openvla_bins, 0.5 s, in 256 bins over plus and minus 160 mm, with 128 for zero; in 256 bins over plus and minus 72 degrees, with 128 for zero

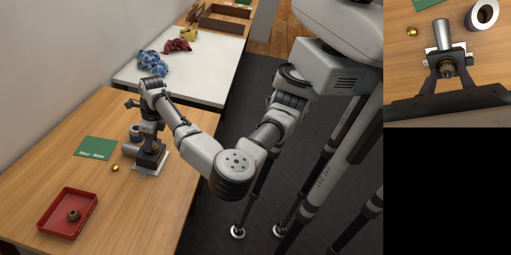R -141 55 907, -10 77 63, 21 -60 77, 48. Base. Camera 718, 10 -77 -63

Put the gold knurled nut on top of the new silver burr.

118 104 101 129 120 121 112 128 128 128
